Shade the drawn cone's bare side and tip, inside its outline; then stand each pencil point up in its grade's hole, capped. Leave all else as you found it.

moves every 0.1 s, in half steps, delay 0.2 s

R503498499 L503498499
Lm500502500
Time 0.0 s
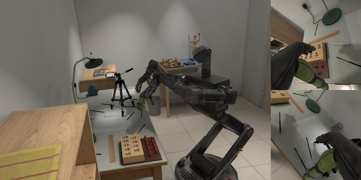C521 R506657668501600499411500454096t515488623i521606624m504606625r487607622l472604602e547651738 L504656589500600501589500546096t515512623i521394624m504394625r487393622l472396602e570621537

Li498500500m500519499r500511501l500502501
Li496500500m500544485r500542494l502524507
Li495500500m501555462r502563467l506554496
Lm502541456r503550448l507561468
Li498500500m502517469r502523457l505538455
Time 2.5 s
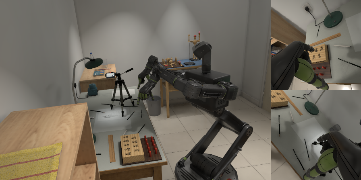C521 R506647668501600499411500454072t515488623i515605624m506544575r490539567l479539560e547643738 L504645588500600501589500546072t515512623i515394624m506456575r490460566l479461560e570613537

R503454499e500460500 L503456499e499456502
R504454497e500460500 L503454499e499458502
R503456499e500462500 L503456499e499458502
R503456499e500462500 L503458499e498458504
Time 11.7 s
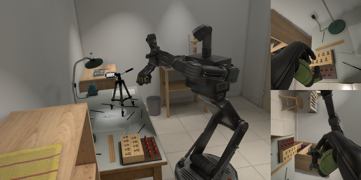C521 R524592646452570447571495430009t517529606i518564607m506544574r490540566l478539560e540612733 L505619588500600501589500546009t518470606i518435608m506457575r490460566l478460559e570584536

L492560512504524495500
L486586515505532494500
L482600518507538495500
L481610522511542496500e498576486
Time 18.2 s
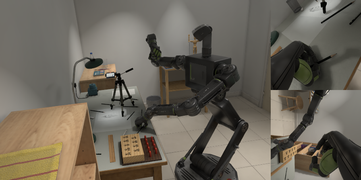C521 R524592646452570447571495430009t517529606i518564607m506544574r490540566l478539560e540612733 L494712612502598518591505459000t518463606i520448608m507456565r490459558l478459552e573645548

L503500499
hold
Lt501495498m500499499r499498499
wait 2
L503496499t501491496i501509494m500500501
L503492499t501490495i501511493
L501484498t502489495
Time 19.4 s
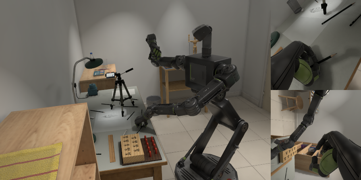C521 R524592646452570447571495430009t517529606i518564607m506544574r490540566l478539560e540612733 L494709612502598517591505459000t518463606i520448608m506455563r490457556l478458551e573644546

L540436448496534503500
L556438429496548505500
L565442420495556506500
L567444417493558505500
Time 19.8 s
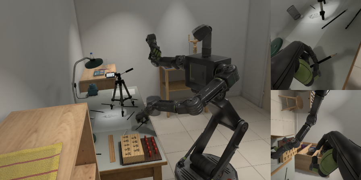C521 R524592646452570447571495430009t517529606i518564607m506544574r490540566l478539560e540612733 L499697604503599514582506443000t518463606i520448608m506455562r490457556l478458551e577637532

L567446417493560505500
L563450424496556505500i502512491e538474449
L556456434496548505500
L547462445496540505500
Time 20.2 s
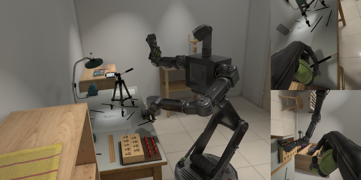C521 R524592646452570447571495430009t517529606i518564607m506544574r490540566l478539560e540612733 L511686588502600508555506416000t518463606i520448608m506455562r490457556l478458551e584633520

L537472456497532501500
L522482473498520499500
L510492489
hold
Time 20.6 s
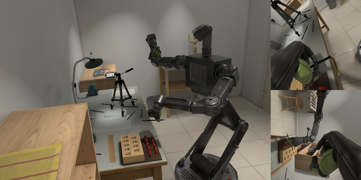C521 R524592646452570447571495430009t517529606i518564607m506544574r490540566l478539560e539613733 L522678574500600504525504403000t518463606i519448608m506455562r490457556l478458551e591629513

hold
L503498499
B502498498
B507492494
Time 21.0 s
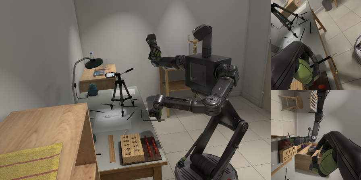C521 R524592646452570447571495430009t517529606i518564607m506544574r490540566l478539560e539613733 L522678574501600504524504403000t518463606i519448608m506455562r490457556l478458551e591629513

B513483487
B520474481
B526466475
B531460470
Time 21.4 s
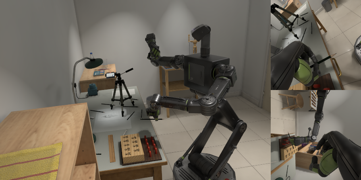C521 R518592652450570449568496427009t517529606i518564607m506544574r490540566l478539560e536613739 L514678580500600504520504402000t518463606i519448608m506455562r490457556l478458551e579629517

B534455466
B537451463
B538448461
B539447460
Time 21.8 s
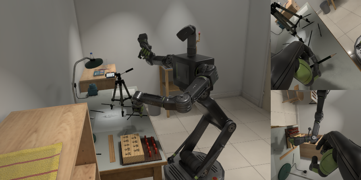C521 R498592673446570454561495421009t517529606i518564607m506544574r490540566l478539560e526613758 L487678602501600504510504401000t518463606i519448608m506455562r490457556l478458551e546629533

B539447461
B539449462
B536452464
B533457467
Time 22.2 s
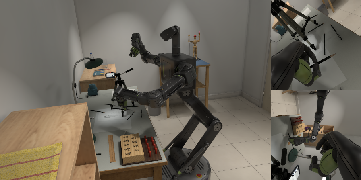C521 R481592698441570460552495415009t517529606i518564607m506544574r490540566l478539560e519613776 L462678629502600504500504400000t518463606i519448608m506455562r490457556l478458551e519629550

B528463472
B523470477
B518477483
B512486489
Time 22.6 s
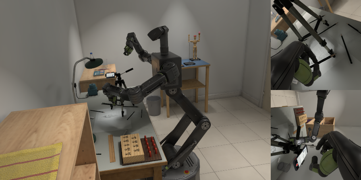C521 R467592723437570466543495410009t517529606i518564607m506544574r490540566l478539560e512612799 L441678656502600503490503401000t518463606i519448608m506455562r490457556l478458551e486628574

B505494495
hold
hold
hold
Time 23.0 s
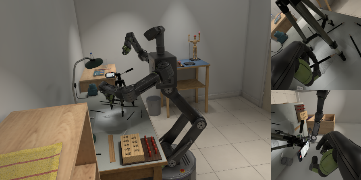C521 R465592728437570467541495409009t517529606i518564607m506544574r490540566l478539560e511612804 L437678661502600503487504401000t518463606i519448608m506455562r490457556l478458551e480628579

hold
hold
hold
hold
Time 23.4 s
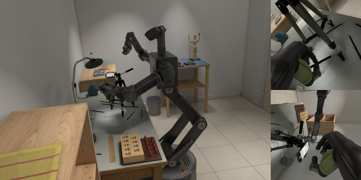C521 R465592728437570467541495409009t517529606i518564607m506544574r490540566l478539560e511613803 L438678661502600503488504401000t518463606i519448608m506455562r490457556l478458551e480629580

hold
R504498497 L485508517498504513500
L468524540498508523500
L464538560501510534500
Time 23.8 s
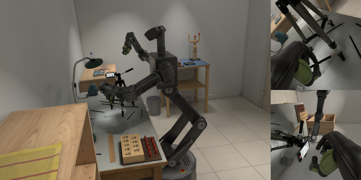C521 R465592727436570468541495409009t517529606i518564607m506544574r490540566l478539560e511613803 L436679662499600503486503401000t518463606i519448608m506455562r490457556l478458551e479629581

L469550569505510540500
L484562557504508533500
L497566539501504521500
L502558523501502512500e502526523
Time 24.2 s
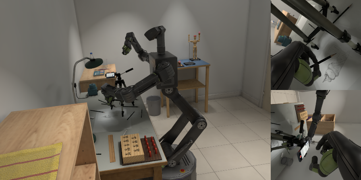C521 R465592728437570467541495409009t517529606i518564607m506544574r490540566l478539560e511613803 L429689676475597506479500402000t518463606i519448608m506455562r490457556l478458551e477635590

L504546515
L504526506
hold
hold
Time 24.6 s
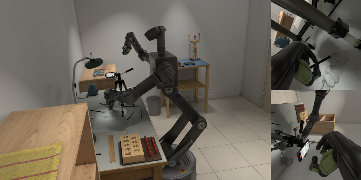C521 R465592728436570468541495409009t517529606i518564607m506544574r490540566l478539560e511613803 L429700680470595506478500402000t518463606i519448608m506455562r490457556l478458551e478640594

hold
L486504491
L469510485
L469514485
L478512490
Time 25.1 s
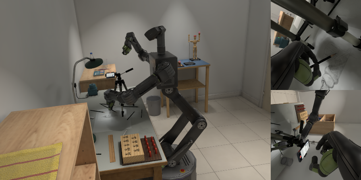C521 R465592728436570468541495409009t517529606i518564607m506544574r490540566l478539560e511613803 L426701679470595506478500402000t518463606i519448608m506455562r490457556l478458551e478641595

L489510495
L497508496
L501508498
L503506499
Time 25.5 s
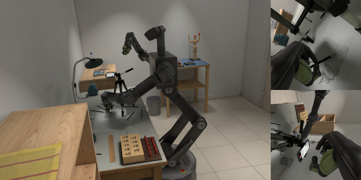C521 R465592728436570468541495409009t517529606i518564607m506544574r490540566l478539560e511613803 L422704678470595507478500402000t518463606i519448608m506455562r490457556l478458551e478642597

hold
hold
hold
L490500502
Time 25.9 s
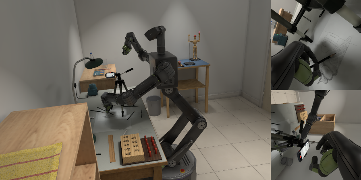C521 R465592728436570468541495409009t517529606i518564607m506544574r490540566l478539560e511613803 L422705678470595506478500402000t518463606i519448608m506455562r490457556l478458551e478642598

L480502508
L484502510
hold
L520498496
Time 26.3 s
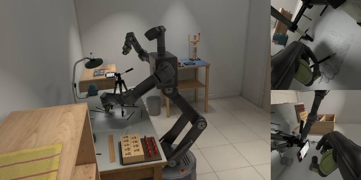C521 R465592728436570468541495409009t517529606i518564607m506544574r490540566l478539560e511613803 L419706679470595506478500402000t518463606i519448608m506455562r490457556l478458551e477643602

L544498488
L552498485e513498455
L548498488
L537498491
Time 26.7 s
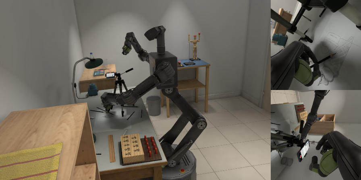C521 R465592728436570467541495409009t517529606i518564607m506544574r490540566l478539560e511613803 L425706678470595506478500402000t518463606i519448608m506455562r490457556l478458551e479643595

L529500494t501490496
L517500497
L507498499
hold
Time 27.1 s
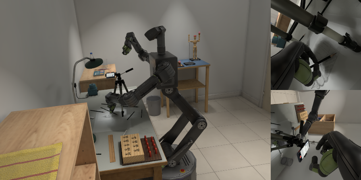C521 R465592728436570467541495409009t517529606i518564607m506544574r490540566l478539560e511613803 L432706676470595506479500402000t518463606i519448608m506455562r490457556l478458551e481643590

hold
hold
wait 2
L501500498
hold
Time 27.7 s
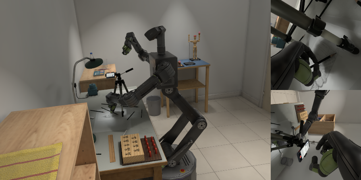C521 R465592728436570468541495409009t517529606i518564607m506544574r490540566l478539560e511613803 L432706677470595506478500402000t518463606i519448608m506455562r490457556l478458551e481643590

hold
hold
L495498502
L487498505
L472496508
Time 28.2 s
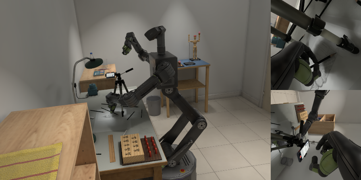C521 R465592728436570468541495409009t517529606i518564607m506544574r490540566l478539560e511613803 L432706677470595506478500402000t518463606i519448608m506455562r490457556l478458551e481643591

L458498509
L450498511
L451498510
L459496507
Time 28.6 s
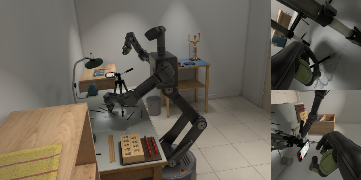C521 R465592728436570468541495409009t517529606i518564607m506544574r490540566l478539560e511613803 L424706679471595506478500402000t518463606i519448608m506455562r490457556l478458551e478643598

L470498503
L484498501
hold
hold
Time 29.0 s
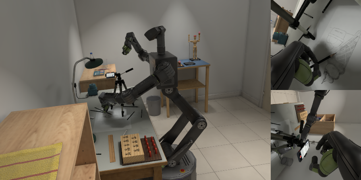C521 R465592728436570468541495409009t517529606i518564607m506544574r490540566l478539560e511612803 L416706681471595506478500402000t518463606i519448608m506455562r490457556l478458551e476642605

L510498498
L521498499
L532498498e506498474
L539498492e508496466
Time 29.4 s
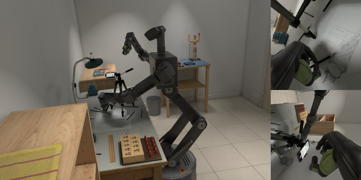C521 R465592728436570468541495409009t517529606i518564607m506544574r490540566l478539560e511612803 L416706681470595506478500402000t518463606i519448608m506455562r490457556l478458551e476643605

L544498488
L546498487
L545500489
L542498491
